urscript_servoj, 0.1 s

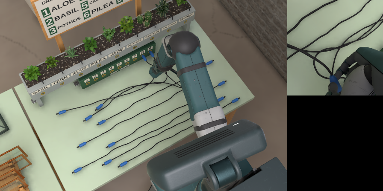R joints 12 62 101 -7 -110, 589 -147 84, 39 -66 -65, 15 74 -66, 2, tips 18 35 106, 18 58 108, 7 45 63. Torso joints 781. Base. Camera -135 363 1684, 36 -20 -91, -50 -87 -1
servoj([0.2045, 1.0882, 1.7633, -0.1276, -1.9206])
rq_move(250)
set_thumb([0.018, 0.035, 0.106])
set_index([0.018, 0.058, 0.108])
set_middle([0.007, 0.045, 0.063])
set_torso([0.781])
set_base([0.000, 0.000, 0.0000])

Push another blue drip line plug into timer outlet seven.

servoj([0.1087, 1.1820, 1.6692, -0.1106, -1.9552])
rq_move(255)
set_thumb([0.019, 0.050, 0.097])
set_index([0.021, 0.042, 0.097])
set_base([0.000, 0.000, 0.0002])
